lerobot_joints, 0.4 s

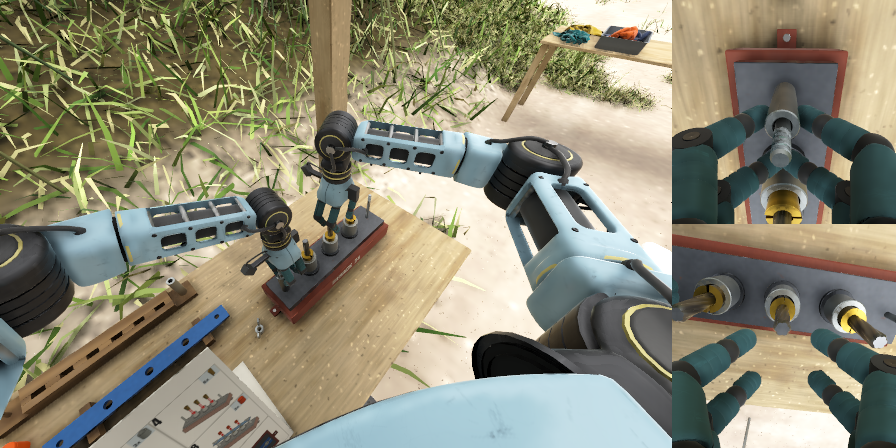R joints 81 43 -84 98 -97 91 -70, 494 -175 221, 1 0 -100, 56 -83 0, 38, tips 19 -27 131, 19 27 131, -19 27 131, -19 -27 131. L joints 89 7 -110 82 -87 70 99, 445 -26 128, -3 -1 -100, 90 43 -3, 14, tips 19 14 130, 19 -16 131, -19 -6 127, -19 5 127. Torso joints 780. Base. Camera 127 -30 676, 59 -23 -77, -36 -93 0
{"right_j1.pos": 81.4, "right_j2.pos": 43.2, "right_j3.pos": -83.5, "right_j4.pos": 97.9, "right_j5.pos": -96.7, "right_j6.pos": 91.1, "right_j7.pos": -70.1, "right_grip.pos": 34, "right_thumb_x.pos": 18.9, "right_thumb_y.pos": -27.4, "right_thumb_z.pos": 130.8, "right_index_x.pos": 18.6, "right_index_y.pos": 27.2, "right_index_z.pos": 131.1, "right_middle_x.pos": -18.6, "right_middle_y.pos": 27.0, "right_middle_z.pos": 131.3, "right_ring_x.pos": -18.6, "right_ring_y.pos": -26.5, "right_ring_z.pos": 130.8, "left_j1.pos": 88.9, "left_j2.pos": 7.3, "left_j3.pos": -110.1, "left_j4.pos": 82.2, "left_j5.pos": -86.7, "left_j6.pos": 69.8, "left_j7.pos": 99.4, "left_grip.pos": 13, "left_thumb_x.pos": 19.0, "left_thumb_y.pos": 14.3, "left_thumb_z.pos": 130.1, "left_index_x.pos": 18.6, "left_index_y.pos": -16.0, "left_index_z.pos": 130.7, "left_middle_x.pos": -18.6, "left_middle_y.pos": -5.9, "left_middle_z.pos": 127.2, "left_ring_x.pos": -18.6, "left_ring_y.pos": 4.8, "left_ring_z.pos": 127.0, "t1.pos": 780.4, "forward.pos": 0.0, "left.pos": 0.0, "turn_left.pos": 0.0}

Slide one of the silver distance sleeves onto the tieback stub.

{"right_j1.pos": 81.4, "right_j2.pos": 43.2, "right_j3.pos": -83.5, "right_j4.pos": 97.9, "right_j5.pos": -96.7, "right_j6.pos": 91.1, "right_j7.pos": -70.1, "right_grip.pos": 34, "right_thumb_x.pos": 18.9, "right_thumb_y.pos": -28.0, "right_thumb_z.pos": 130.8, "right_index_x.pos": 18.6, "right_index_y.pos": 26.9, "right_index_z.pos": 131.0, "right_middle_x.pos": -18.6, "right_middle_y.pos": 26.9, "right_middle_z.pos": 131.3, "right_ring_x.pos": -18.6, "right_ring_y.pos": -26.9, "right_ring_z.pos": 130.8, "left_j1.pos": 89.9, "left_j2.pos": 7.8, "left_j3.pos": -109.4, "left_j4.pos": 83.1, "left_j5.pos": -86.1, "left_j6.pos": 70.7, "left_j7.pos": 99.6, "left_grip.pos": 19, "left_thumb_x.pos": 19.0, "left_thumb_y.pos": 18.9, "left_thumb_z.pos": 130.5, "left_index_x.pos": 18.6, "left_index_y.pos": -20.7, "left_index_z.pos": 130.8, "left_middle_x.pos": -18.6, "left_middle_y.pos": -10.7, "left_middle_z.pos": 127.4, "left_ring_x.pos": -18.6, "left_ring_y.pos": 9.5, "left_ring_z.pos": 127.2, "t1.pos": 780.5, "forward.pos": 0.0, "left.pos": 0.0, "turn_left.pos": 0.0}
